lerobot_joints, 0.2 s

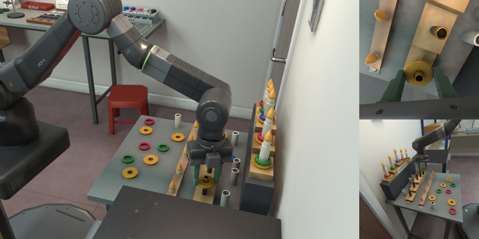R joints 83 59 53 0 68 64, 80 -663 76, 0 0 -100, 54 -84 0, 47. Torso joints 420. Base. Camera -545 -816 680, 78 30 -54, 38 -93 4
{"j1.pos": 82.6, "j2.pos": 59.3, "j3.pos": 53.0, "j4.pos": -0.1, "j5.pos": 67.7, "j6.pos": 64.5, "grip.pos": 43, "t1.pos": 419.9, "forward.pos": 0.0, "left.pos": 0.0, "turn_left.pos": 0.0}

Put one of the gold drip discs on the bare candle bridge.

{"j1.pos": 82.5, "j2.pos": 61.6, "j3.pos": 53.9, "j4.pos": -0.1, "j5.pos": 64.5, "j6.pos": 64.6, "grip.pos": 39, "t1.pos": 419.9, "forward.pos": -0.2, "left.pos": 0.2, "turn_left.pos": 0.0}
